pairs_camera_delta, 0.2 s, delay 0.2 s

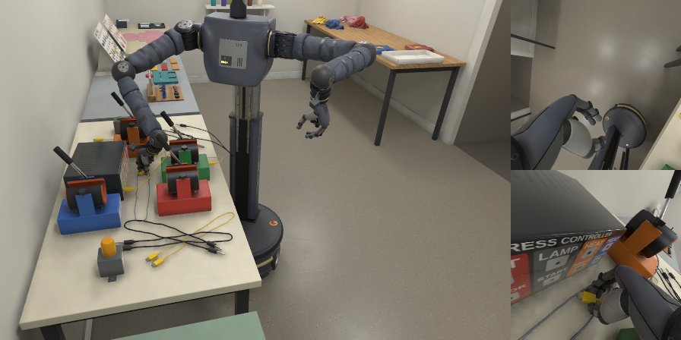R -489 5 1683, -12 88 46, -63 -42 65, 13, tips 12 33 124, 24 62 126, 6 60 124, -10 41 61, -21 39 55. L 173 -140 1356, -57 41 71, -76 -59 -28, 27, tips 15 -26 124, 24 -68 126, 6 -68 125, -10 -40 66, -22 -39 60. Base. Camera 1711, 4 -85 -52

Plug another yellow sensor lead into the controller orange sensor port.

R: position x=+0 y=+2 z=+1 rotation rx=+0.0 ry=+0.1 rz=-0.1 grip=+13 thumb thumb_x=+4 thumb_y=-7 thumb_z=+0 index index_x=-1 index_y=+5 index_z=-1 middle middle_x=+0 middle_y=+8 middle_z=+2 ring ring_x=+0 ring_y=-1 ring_z=+5 little little_x=+1 little_y=+0 little_z=+4 | L: position x=+0 y=+0 z=+0 grip=+1 thumb thumb_x=+0 thumb_y=+0 thumb_z=+0 index index_x=+0 index_y=-1 index_z=+0 middle middle_x=+0 middle_y=-1 middle_z=+1 ring ring_x=+0 ring_y=+0 ring_z=+0 little little_x=+0 little_y=+0 little_z=+0 | base forward=+0 left=+0 turn_left=+0.0
